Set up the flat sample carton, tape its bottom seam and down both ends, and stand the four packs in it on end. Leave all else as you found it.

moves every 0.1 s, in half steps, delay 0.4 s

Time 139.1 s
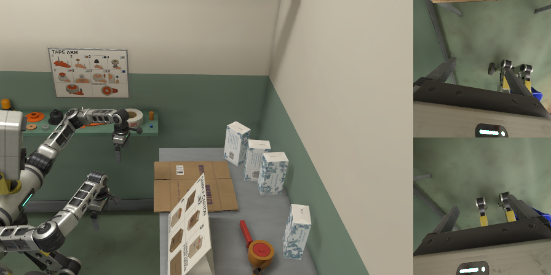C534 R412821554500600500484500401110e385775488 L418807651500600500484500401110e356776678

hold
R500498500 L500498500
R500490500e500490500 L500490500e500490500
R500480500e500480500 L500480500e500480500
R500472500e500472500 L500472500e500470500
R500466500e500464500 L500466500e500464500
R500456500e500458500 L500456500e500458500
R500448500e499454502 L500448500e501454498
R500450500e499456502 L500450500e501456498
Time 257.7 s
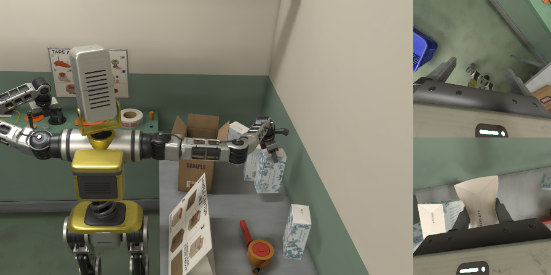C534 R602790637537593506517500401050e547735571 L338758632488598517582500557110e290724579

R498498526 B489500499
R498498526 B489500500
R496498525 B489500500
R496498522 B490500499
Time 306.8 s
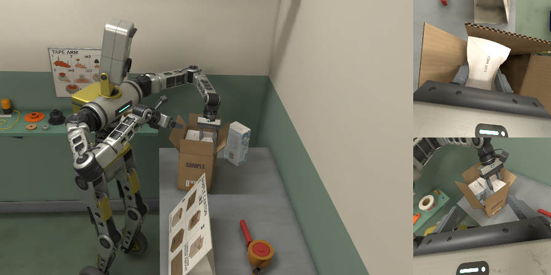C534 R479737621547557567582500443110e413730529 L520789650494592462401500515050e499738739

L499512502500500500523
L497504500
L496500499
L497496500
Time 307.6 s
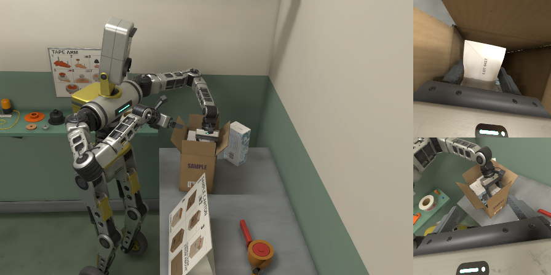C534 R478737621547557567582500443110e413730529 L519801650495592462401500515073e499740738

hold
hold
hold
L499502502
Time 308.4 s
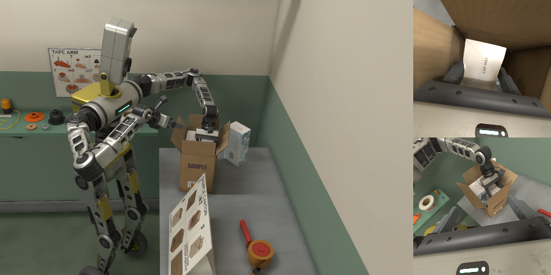C534 R478737621547557567582500443110e413730529 L519801650495592462401500515073e499740739

hold
hold
L500492500
L500480500
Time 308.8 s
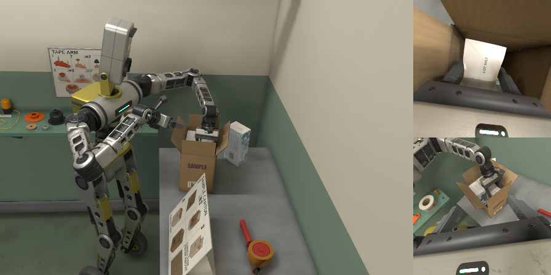C534 R478737621547557567582500443110e413730529 L519801650495592462401500515073e499740739

L497458500
L494438501
L490414503
L491402508500498500537
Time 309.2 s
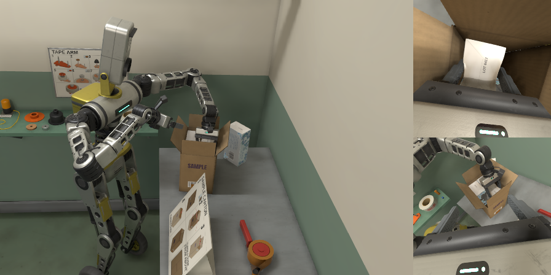C534 R479737621547557567582500443110e413730529 L519799650495592462401500515073e498739739

L502400527502490501500
L518410546506484502500
L540426570508476503500e475478529
L555442589509472504500e473480529
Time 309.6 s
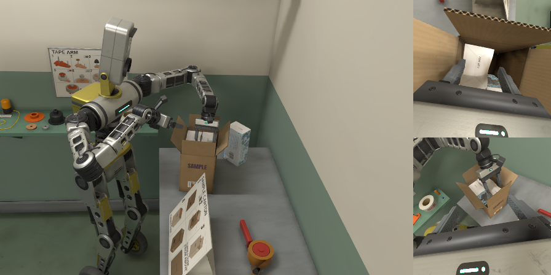C534 R478737621547557567582500443110e413730529 L517782651495592462401501514091e497735741

L565456600509470504500
L570468603510470503500
L574478604512470504500
L577488604511470506500
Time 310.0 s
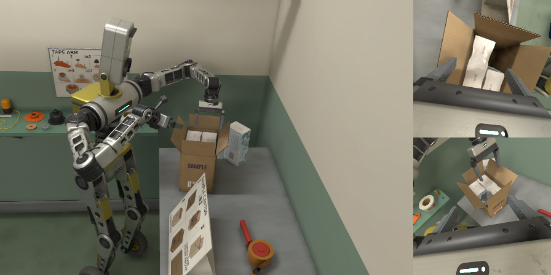C534 R478737621547557567582500443110e413730529 L525765666499594466400498497110e492730747

L581504602512468504500
L583518598513466502500
L582538587513462502500
L581558572513460502500
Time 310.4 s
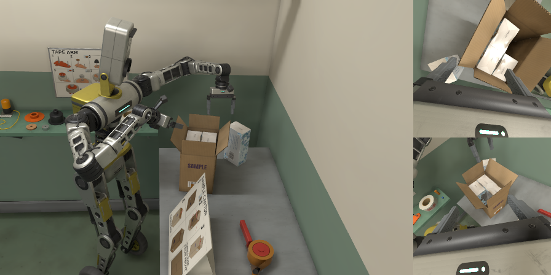C534 R478737621547557567582500443110e413730529 L540759688503596473403496475110e489730750

L573578550516460502500e521502476
L562586527514462501500
L544572511511470498500
L526554499508480499500
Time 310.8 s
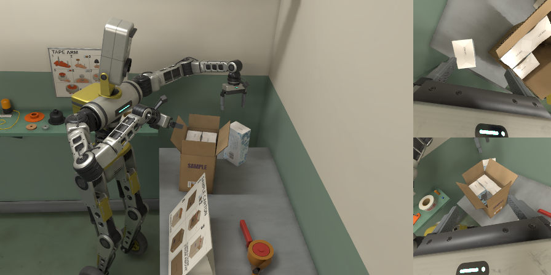C534 R478737621547557567582500443110e413730529 L557766707505598482414496449110e491731748

L512528497
L504510498
L500502500500500500500
hold
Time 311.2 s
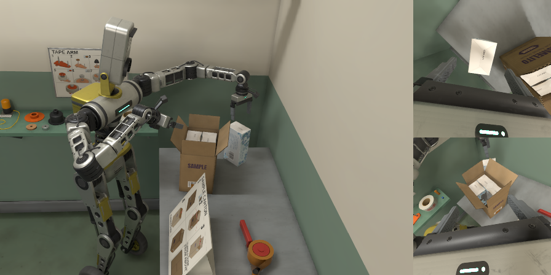C534 R479737621547557567582500443110e413730529 L567781711507599492427500431110e496732743

L500504500
L500514500
L497530500
L496550499
L496564499500498500500
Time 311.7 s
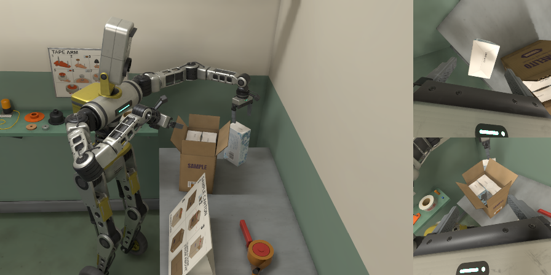C534 R478737621547557567582500443110e413730529 L567782711507599492428500430110e496733742

L494572501
L494570501
L494556501
L496538499
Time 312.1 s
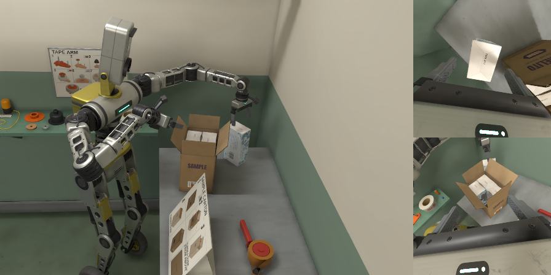C534 R478737621547557567582500443110e413730529 L566791710507599492428500430110e496735743

L497520500
hold
L500500500
L500498500500500500460
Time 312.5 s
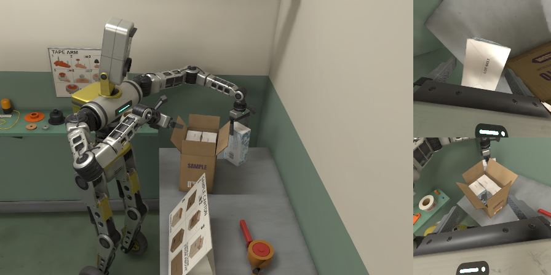C534 R479737621547557567582500443110e413730529 L565804711507599493429500430110e496739743

L500500500500500500460
L500500500500500500460
L500500500500500500468
hold
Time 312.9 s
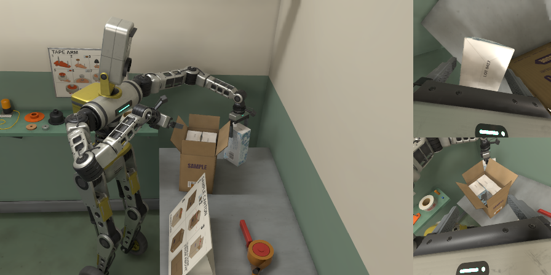C534 R478737621547557567582500443110e413730529 L565806711507599492429500430110e496739743

hold
hold
hold
hold
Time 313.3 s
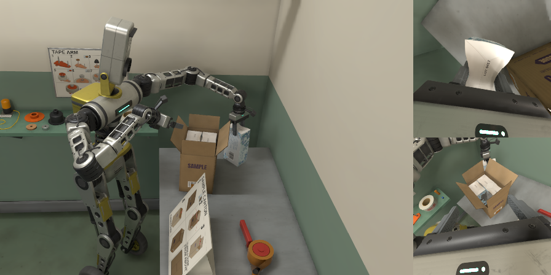C534 R479737621547557567582500443110e413730529 L565806711507599492429500430050e496739743

hold
L501498498
hold
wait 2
L500484500
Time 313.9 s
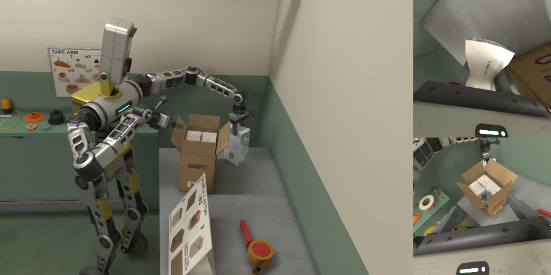C534 R479737621547557567582500443110e413730529 L565806711507599492429500430049e496739743

L502468501
L506442502501502498500
L512418504502506497500e500472503
L520396507503510492500
L524384508504512491500
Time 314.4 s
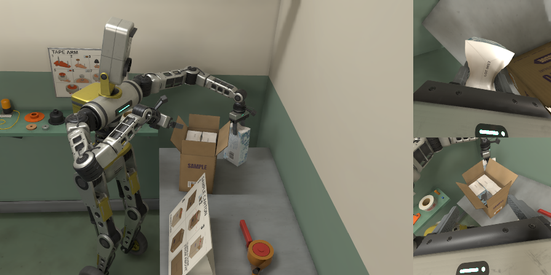C534 R479737621547557567582500443110e413730529 L565803711507599492429500430049e496738743

L524380505504516491500
L517378500503518492500
L508378493503518492500
L500378487503518492500
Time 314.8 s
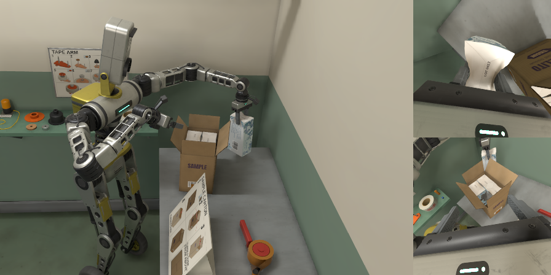C534 R479737621547557567582500443110e413730529 L569782712511599494424505435049e496732742

L489380482503518492500e507456480
L479382474502518494500e506452479
L467386467502520497500e500454480
L457392460501520498500
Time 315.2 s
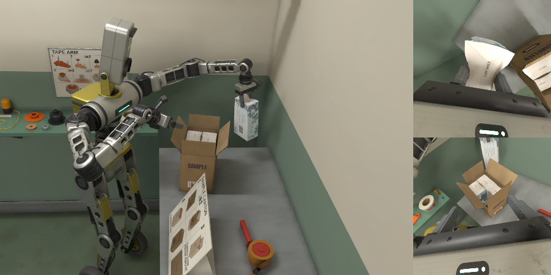C534 R479737621547557567582500443110e413730529 L571755711516598494417511446049e498725738

L446402452500520500500
L435414443500522500500e491454488
L422434434499524502500e478450503
L412454428498524503500e476456509
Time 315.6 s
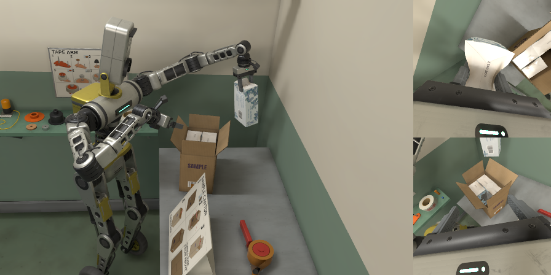C534 R479737621547557567582500443110e413730529 L565731704519598493410514459049e499715734

L406478426499524504500e480470510
L404494422501524506500e480472507
L401502422500522507500e484474501
L401504422498522509500e490478493
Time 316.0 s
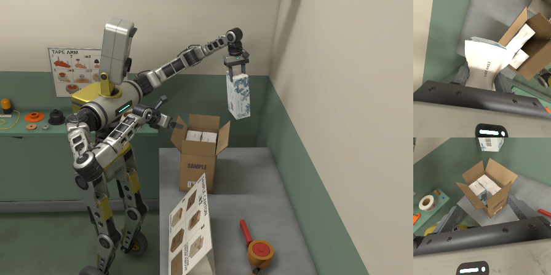C534 R478737621547557567582500443110e413730529 L548716690517598490404514475049e496706734

L401504422500522510500e499480482
L402504423502522511500e505480474
L412504431502520511500e506478469
L422504441502518511500e504480468
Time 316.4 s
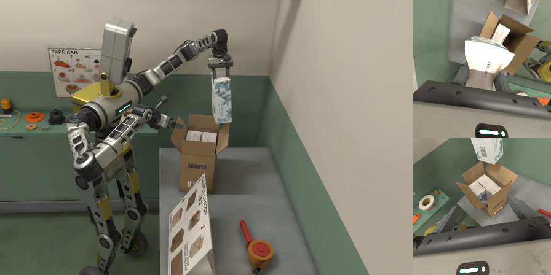C534 R478737621547557567582500443110e413730529 L527716674511599488401510492049e492700734

R500500500 L443502456501514508500e503484472
L462500471501508506500
L482500484
L495500494499502502500
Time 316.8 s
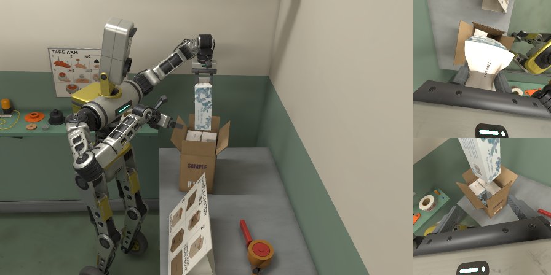C534 R478737621547557567582500443110e413730529 L508717659502599489400503507049e493695727

hold
hold
hold
hold
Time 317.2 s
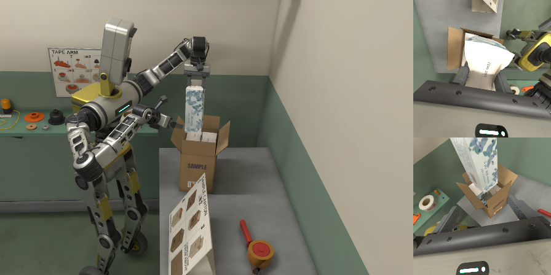C534 R479737621547557567582500443110e413730529 L503717655499599490401501511049e493694725

hold
hold
hold
hold
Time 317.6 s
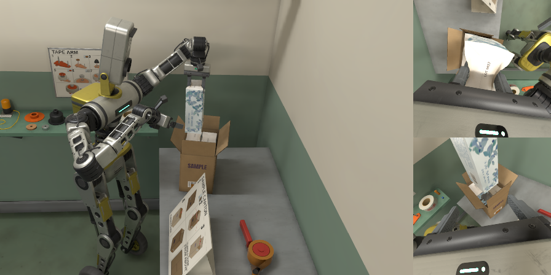C534 R479737621547557567582500443110e413730529 L503717655499599489401500511049e494694725

hold
hold
hold
hold
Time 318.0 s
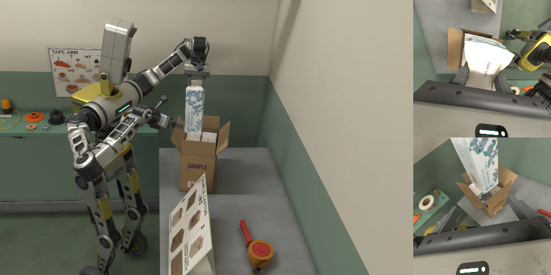C534 R479737621547557567582500443110e413730529 L503717655499599489401500511049e494694725

hold
hold
L499512502500502500500
L497528500500504500500
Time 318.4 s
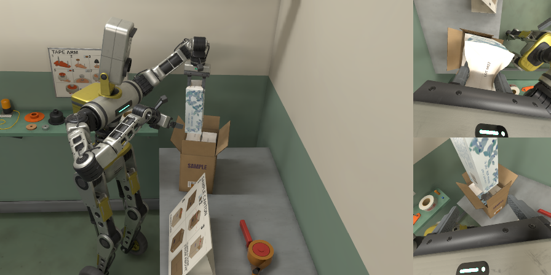C534 R479737621547557567582500443110e413730529 L503717655499599489401500511049e494694725

L496546499
L494560498
L492572497
L492578494e508524513
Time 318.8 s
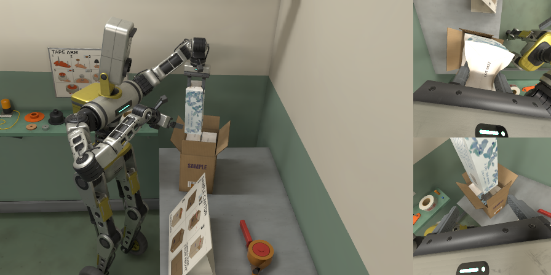C534 R479737621547557567582500443110e413730529 L503720655499599489401500513049e494696726

L495574494e506520509
L495562494e506518505
L497544498
L498528499
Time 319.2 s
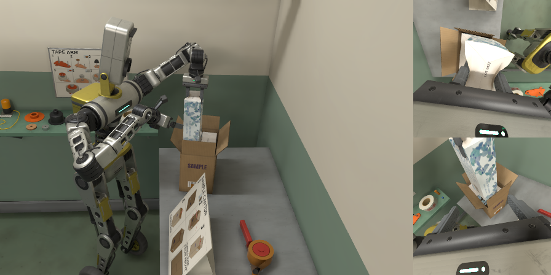C534 R479737621547557567582500443110e413730529 L502735654499599490401500513049e496701729

L498512499
hold
hold
L500498500
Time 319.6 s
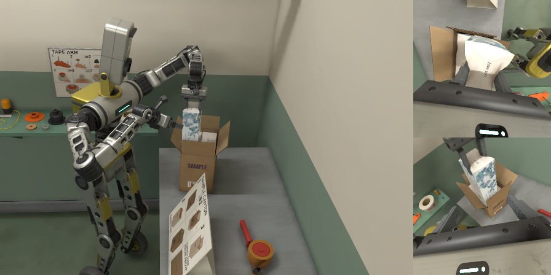C534 R479737621547557567582500443110e413730529 L501746653499599489401500513049e497705730

hold
hold
hold
hold
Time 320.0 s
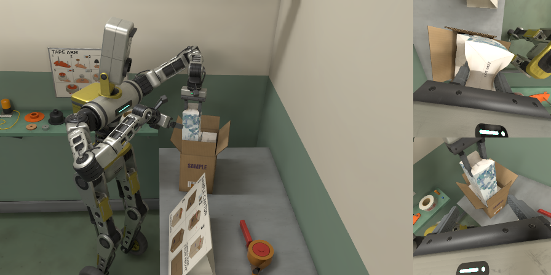C534 R479737621547557567582500443110e413730529 L501746653499599489401500513049e497705730

hold
hold
hold
hold
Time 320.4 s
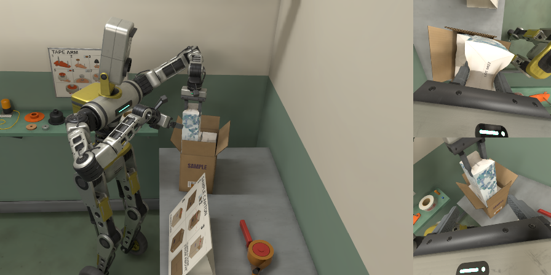C534 R479737621547557567582500443110e413730529 L501746653499599489401500513049e497705730

hold
hold
hold
hold
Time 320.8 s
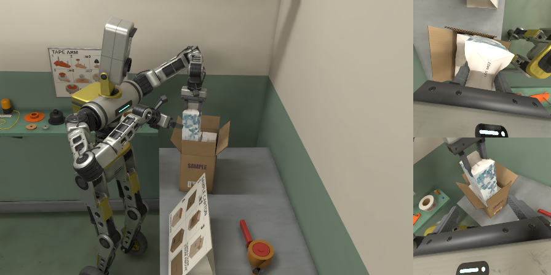C534 R479737621547557567582500443110e413730529 L501746653499599489401500513049e497705730

hold
hold
hold
hold
hold
